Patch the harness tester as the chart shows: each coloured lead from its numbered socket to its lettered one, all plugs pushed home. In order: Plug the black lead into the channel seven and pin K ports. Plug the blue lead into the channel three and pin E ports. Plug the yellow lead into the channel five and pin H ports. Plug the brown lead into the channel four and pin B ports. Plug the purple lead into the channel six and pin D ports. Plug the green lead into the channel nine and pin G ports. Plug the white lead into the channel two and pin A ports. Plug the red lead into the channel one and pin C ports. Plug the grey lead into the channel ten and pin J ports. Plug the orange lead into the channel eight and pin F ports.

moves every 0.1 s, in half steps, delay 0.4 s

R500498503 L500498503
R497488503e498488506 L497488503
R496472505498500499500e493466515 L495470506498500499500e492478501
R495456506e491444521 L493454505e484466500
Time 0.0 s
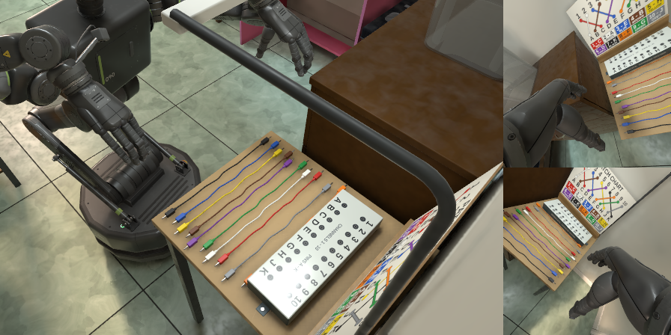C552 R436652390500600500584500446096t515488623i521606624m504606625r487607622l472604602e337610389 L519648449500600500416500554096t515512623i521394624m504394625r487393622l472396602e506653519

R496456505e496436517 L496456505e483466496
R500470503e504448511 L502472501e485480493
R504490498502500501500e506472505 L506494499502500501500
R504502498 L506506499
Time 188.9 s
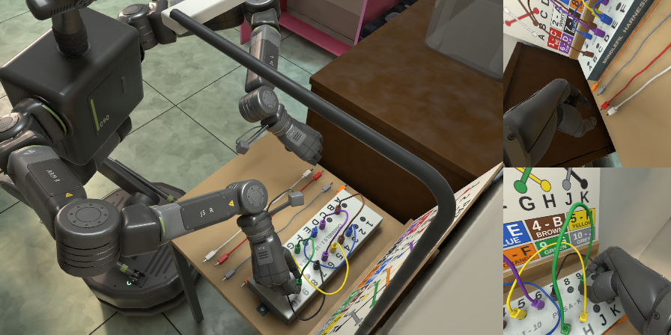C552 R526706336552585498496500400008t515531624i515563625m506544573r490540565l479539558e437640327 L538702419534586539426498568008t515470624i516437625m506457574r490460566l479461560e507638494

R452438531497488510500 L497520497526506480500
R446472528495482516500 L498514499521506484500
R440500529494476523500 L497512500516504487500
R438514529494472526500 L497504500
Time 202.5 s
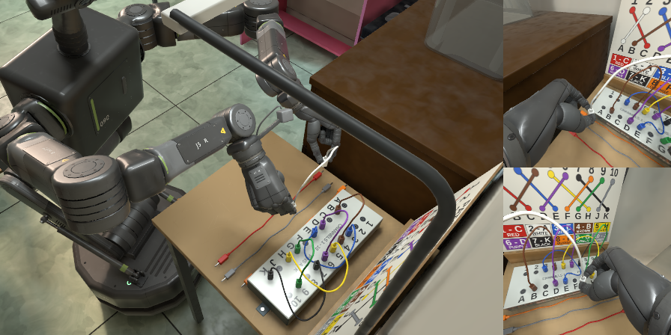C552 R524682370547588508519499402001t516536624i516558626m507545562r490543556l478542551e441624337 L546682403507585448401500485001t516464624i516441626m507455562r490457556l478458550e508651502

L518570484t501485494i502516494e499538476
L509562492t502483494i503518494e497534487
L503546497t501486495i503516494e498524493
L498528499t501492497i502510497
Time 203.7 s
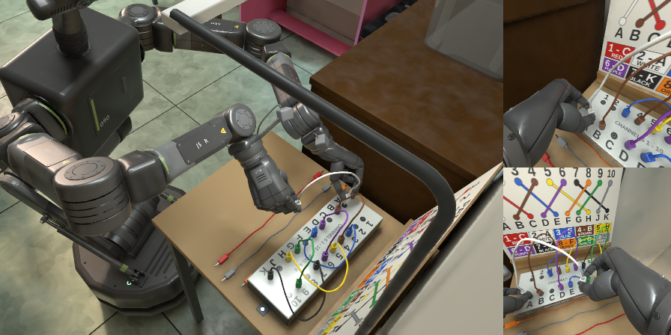C552 R525681370552585509518500402001t516536624i516558626m507545562r490543556l478542551e441625337 L560701390509585449401500483000t516463624i516441626m507455562r490457556l478458550e508660487

Rt503510497i501492498
L499498502
hold
hold
Rt500508497i501490496
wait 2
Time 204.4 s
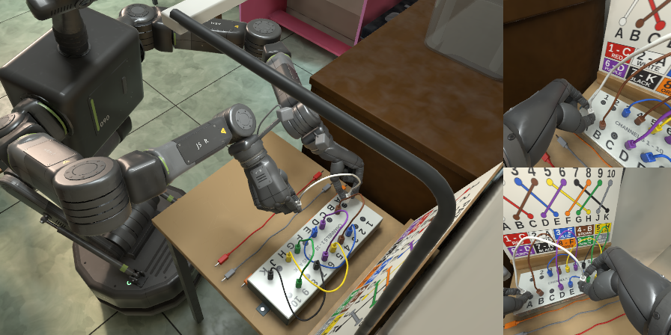C552 R525681370552585509517500402000t517536624i516559626m507545562r490543556l478542551e441625337 L560701390508585449401500483000t516463624i516441626m507455562r490457556l478458550e508660487

L497498500
L496500502
L496504502
L499506502
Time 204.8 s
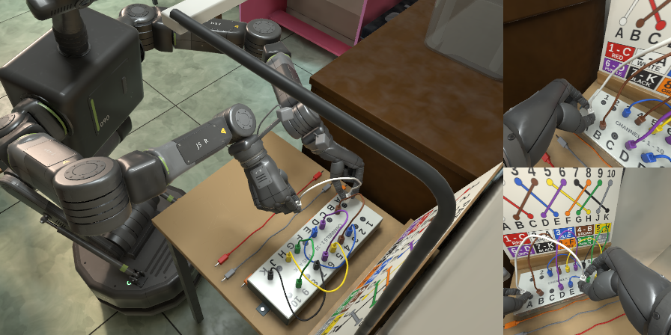C552 R525681370552585509517500402000t517536624i516559626m507545562r490543556l478542551e441625337 L560701390508585449401500483000t516463624i516441626m507455562r490457556l478458550e508660487

L500508500
L497508500
L497506500
hold
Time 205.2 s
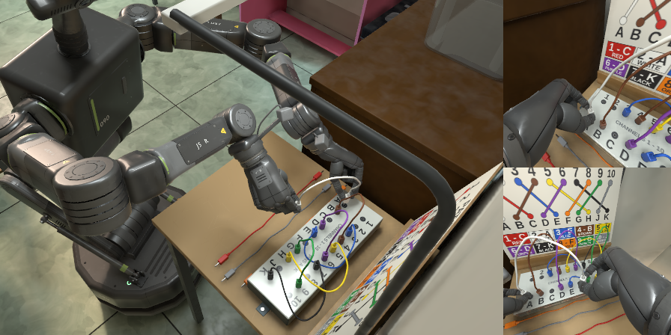C552 R525681370552585509518500402000t517536624i516559626m507545562r490543556l478542551e441625337 L560702390508585449401500483000t516463624i516441626m507455562r490457556l478458550e508660487

Lt501490497i502512496
Lt501488496i502514495
Lt501486495i502516494
L497502500t502480493i504521492
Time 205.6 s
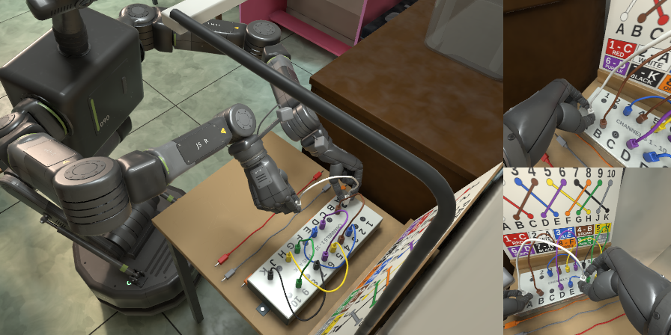C552 R525681370552585509518500402000t517536624i516559626m507545562r490543556l478542551e441625337 L560703390509585449401500483000t516463624i516441626m507455562r490457556l478458550e508661487

Rt499509497i501491497 L496508499t503475489i505526488
L494512501t503474489i504527488
L496516502i501528487
L497516503i504527487
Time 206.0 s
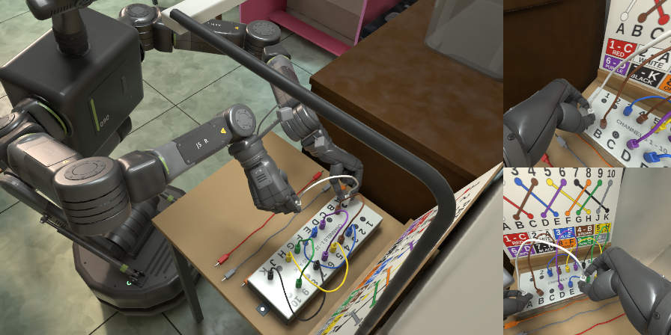C552 R525681370552585509517500402000t517536624i516559626m507545562r490543556l478542551e441625337 L560703390509585449401500483000t516463624i516442626m507455562r490457556l478458550e508661487

L499518502
L501520498
L498520496
L495518496
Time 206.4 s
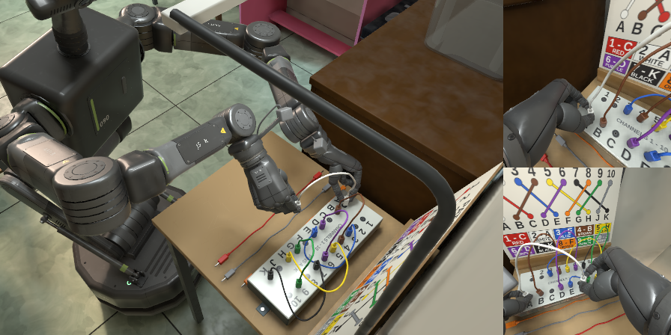C552 R525681370552585509517500402000t515536624i516559626m507545562r490543556l478542551e441625337 L560705390509585448401500483000t515462624i516442626m507455562r490457556l478458550e508662487

L493516499
hold
L496512502
L496506502
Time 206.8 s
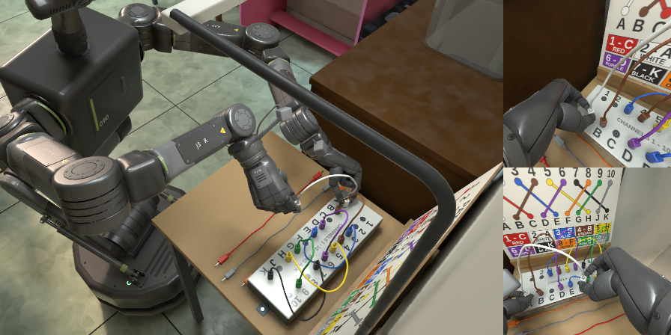C552 R525681370552585509517500402000t515536624i516559626m507545562r490543556l478542551e441625337 L560706390509585448401500483000t516463624i516442626m507455562r490457556l478458550e507663487

L497498500
L497494500
hold
Lt503475489i505525489
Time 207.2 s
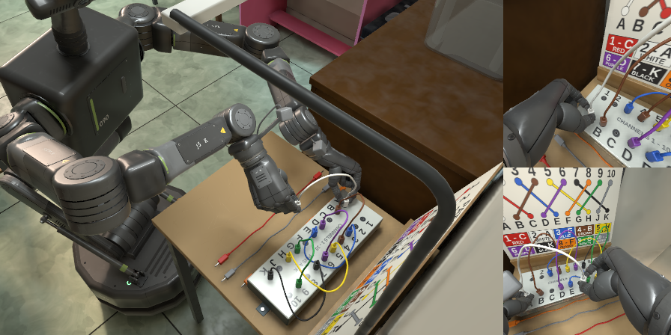C552 R525681370552585509518500402000t515536624i516559626m507545562r490543556l478542551e441625337 L560706390509585448401500483000t517463624i516442626m507455562r490457556l478458550e507663487

Lt501482493i503518493
Lt501488496i502512496
Lt501489496i502511496
L497496500500498500500t501495498i501505498
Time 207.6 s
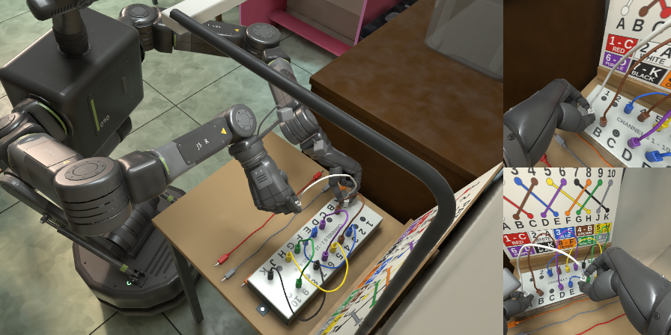C552 R526681370552585509517500402000t515536624i516559626m507545562r490543556l478542551e441625337 L560706390509585449401500483000t516463624i516442626m507455562r490457556l478458550e508663487

Lt501500500i500501500
Lt500501500i500499500
Lt500502500
Lt500502500i500499500
Lt500503500i499497500
L495484506t500504500i499496499m500501505r500500503l500501504
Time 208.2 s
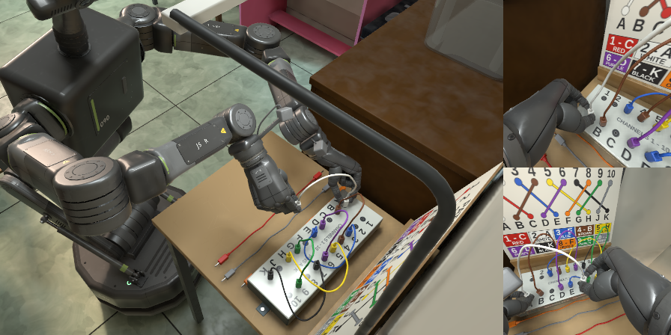C552 R525681370552585509517500402000t515536624i516559626m507545562r490543556l478542551e441625337 L560706390509585449402500482001t516464624i516440626m507455562r490457556l478458550e507663486

L490466512i500498499m500501504r500501504l500501503e501480514
L482438522500502500500m500501507r500502507l501502506e503466525
L475416531m500500504r500501504l500500503e503458534
L472412534503502500500m499499504r500499504l500500503e502458535
L476426532506506499500m499500502r500500502l500500502e500462531
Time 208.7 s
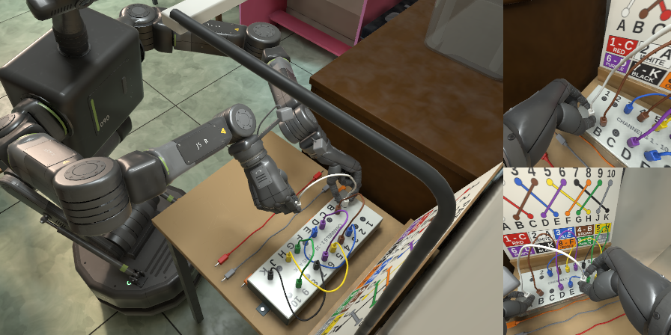C552 R525681370552585509517500402000t515536624i516559626m507545562r490543556l478542551e441625337 L559704391509585449402500482007t516468624i515436626m507455565r490458557l478459552e508663487

L481454526513514497500m500500502r500500502
L487484523519520495500m500500502
L489506520523524493500m500500502r500501501l501500501
L489512520526526493500m500500502r500501501
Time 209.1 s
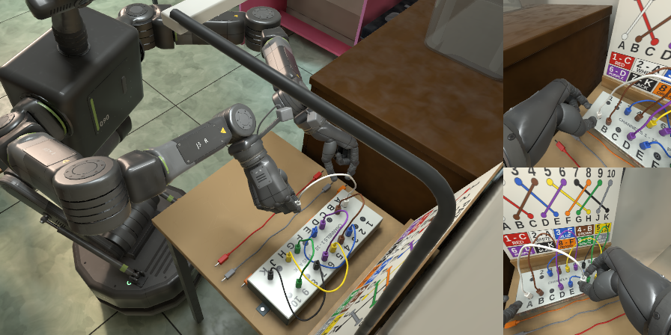C552 R525681370552585509518500402000t515536624i516559626m507545562r490543556l478542551e441625337 L555688397509586449401500484008t516469624i516436625m506456570r490458563l478460557e508655494

Rt502509498 L489512520526526493500
L489512520526526493500m500500501r500500501l500501501
L490514518526526493500
L490514518526528493500
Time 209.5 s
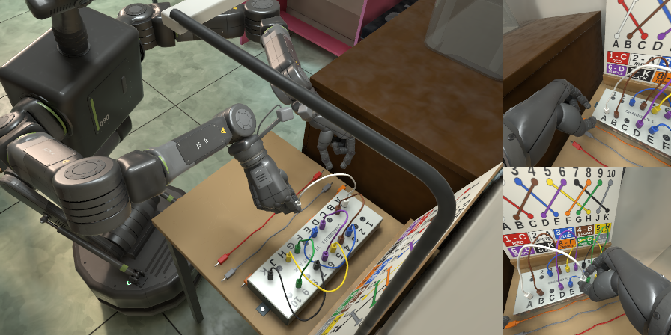C552 R526681370552585509517500402000t515536624i516559626m507545562r490543556l478542551e441625337 L552686402505592460400505498008t516469624i516436625m506456573r490459565l478460558e508650498

L489514517526528493500
L488514518526526493500e499488504
R515498504 L488514518525526492500e499486504
R538500507500502500500 L489514520525526492500
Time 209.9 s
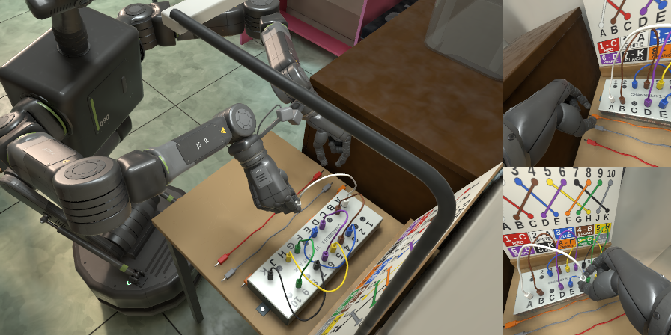C552 R525681370552585509517500402000t516536624i516559626m507545562r490543556l478542551e441625337 L551689406504597478402509518008t516469624i516436625m506456574r490460566l478461560e508649500

R570502516500504500500 L489514520525526495500
R594504520500504500500 L489516520525526495500
R609504524500504500500t500510497e563530587 L489516520526526493500
R612506524500506500500t501512496i502488497e562536602 L488514518526526493500
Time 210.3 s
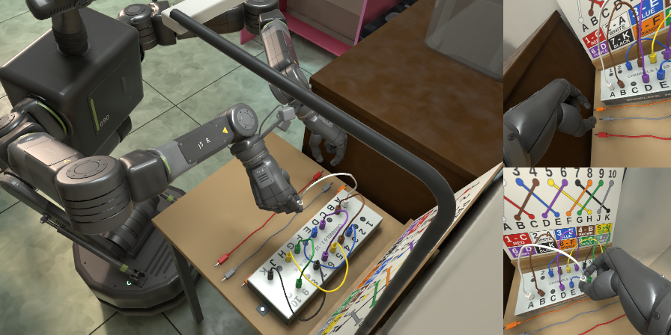C552 R528681370552585509517500402000t516536624i516559626m507545562r490543556l478542551e442625338 L548693411507600495408509538008t516469624i516436625m506456574r490460566l478461560e507646501

R604512521t501514495i502486496 L489510514522522495500
R588526515500504497500t502515494i503483494e547570595 L491508511517516495500
R560546502t501517494i503481493e533578568 L493504505510510498500
R532566492t501518493i504477491e518580535 L496500502504504498500
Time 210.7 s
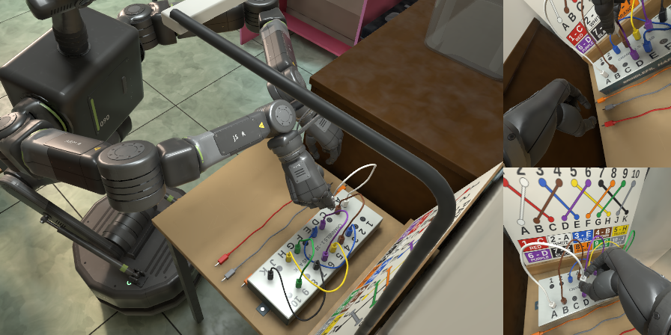C552 R548683374551586507514500401000t516537624i516559626m507545562r490543556l478542551e452630350 L547697415512599511417504556008t516469624i516436625m506456574r490460566l478461560e507645502

R511564486e506568508 L496498499
R499554486e501554496
R490534487t502515495i500481493e497536487
R486520489t503509498i497488496e494524482
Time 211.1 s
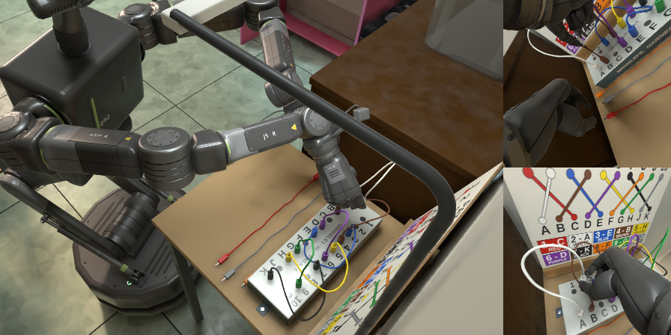C552 R564690377551586506512500401000t516537624i516559626m507545562r490543556l478542551e462642369 L546698418516597520423500564008t516469624i516436625m506456574r490460566l478461560e507644502

R488508493t504508498i497489496
hold
R497498497i501488496
Rt502511497
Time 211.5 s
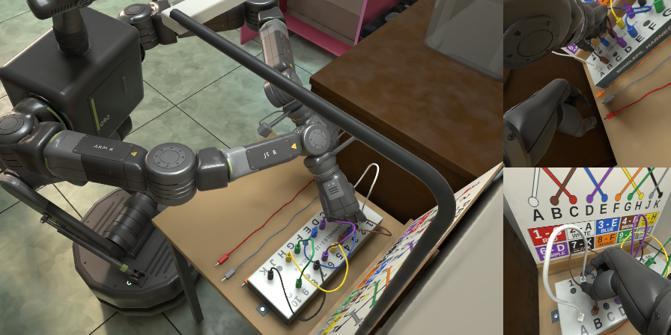C552 R564700374552585506512500401000t512538624i520557627m507545562r490543556l478542551e462653368 L546698418517597520423500564008t516469624i516436625m506456574r490460566l478461560e507644502

hold
R497498500
hold
L497496497
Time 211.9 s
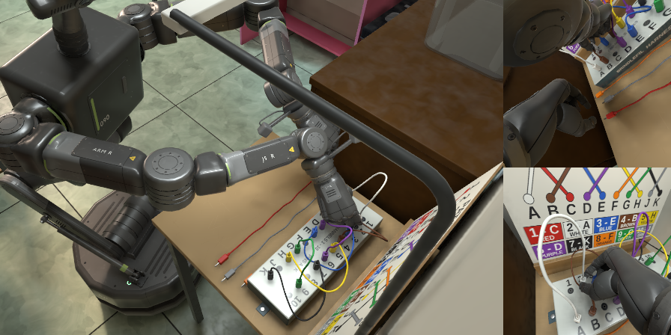C552 R563701373552585506512500401000t514536624i516558626m507545562r490543556l478542551e462654366 L546698418517597520423500564008t516469624i516436625m506456574r490460566l478461560e507644502

hold
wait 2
R497500500
R497504500
R497506500
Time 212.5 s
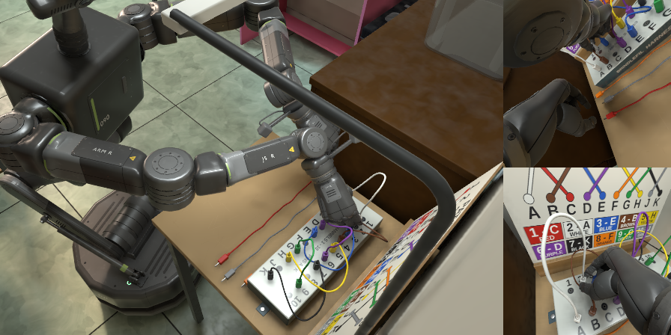C552 R563701373552585506512500401000t514536625i516558626m507545562r490543556l478542551e462654366 L546698418517597520423500564008t516469624i516436625m506456574r490460566l478461560e507644502

R497508500t502512496i502487495
R497510500t502514496i502485495e501520506
R497512500t503516495i503483494e499524504
Rt503518494i503481493
Rt503520493i503479491
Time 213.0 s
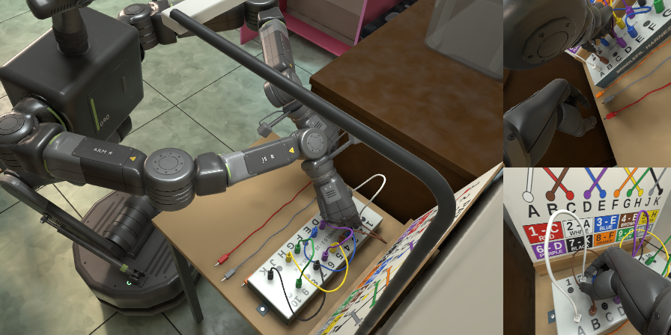C552 R563702373552585506512500401001t514536625i516558626m507545562r490543556l478542551e462654366 L546698418517597520423500564008t516469624i516436625m506456574r490460566l478461560e507644502

R499506502t503522492i503477490
L498498499
hold
hold
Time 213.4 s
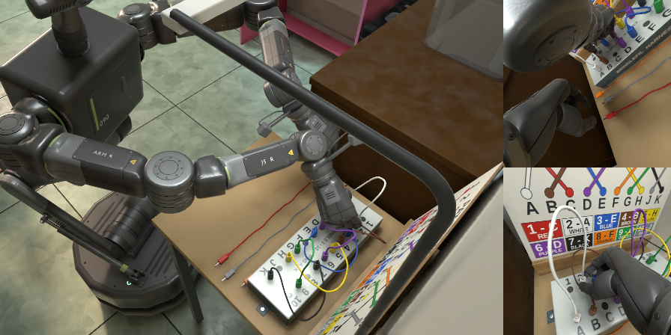C552 R563703373552585506512499401000t514536625i517557626m506545563r490543556l478542551e462657366 L546698418517597520423500564008t516469624i516436625m506456574r490460566l478461560e507644502

hold
R497510503t503525490i505474489
R496514502t504528488i506472486
R496512502i506471486
R497506503t504529488
hold
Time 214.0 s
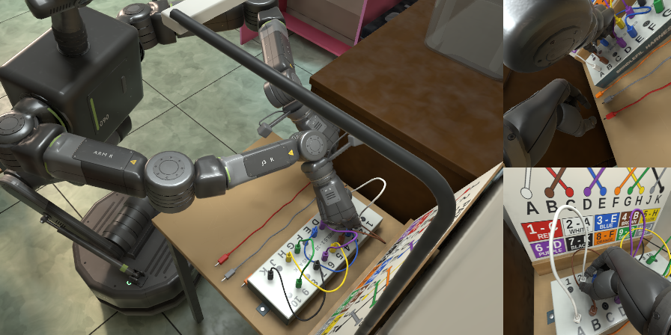C552 R563703373552585506512499401000t514536625i516557626m507545563r490543556l478542551e462657367 L546698418517597520423500564008t516469624i516436625m506456574r490460566l478461560e507644502

hold
R502502501500500516500t504527489i505473488
R503500503499500527500t503523491i504476490
R502502504500500523500t503521492i504479491
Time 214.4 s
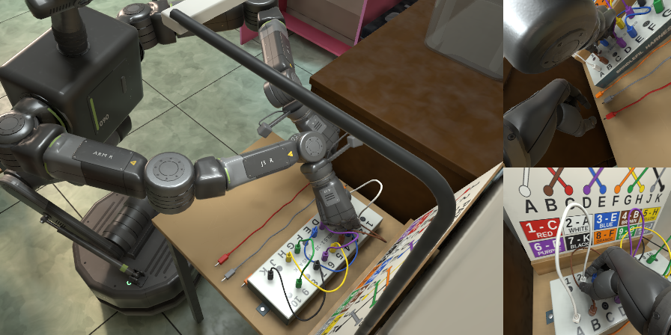C552 R563704373552585506512499401000t514536625i516556626m507545563r490543556l478542551e462658366 L546698418517597520423500564008t516469624i516436625m506456574r490460566l478461560e507644502

R497502503500500510500t503519493i503480492
Rt503518494i502481493
Rt503517494i502482493
Rt503515495i500483493
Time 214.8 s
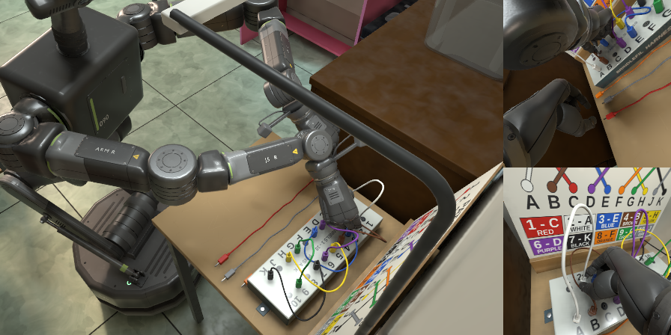C552 R564704373544590505512500401000t514536625i517557626m507545563r490543556l478542551e463657373 L546698417517597520423500564008t516469624i516436625m506456574r490460566l478461560e507644502

R496504502t503519494i503479492
R496512502t504527488i504471486m500500501
R494520501t504529488i504470486
R496524499m500500499
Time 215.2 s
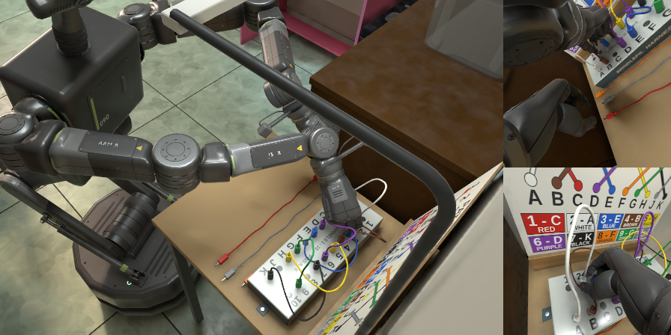C552 R564704373540592505512500401000t514536625i516557627m507545563r490543556l478542551e464656377 L546698417517597520423500564008t516469624i516436625m506456574r490460566l478461560e507644502

R500524497i506470485m500500499
R502524501
R502522504
R498522506
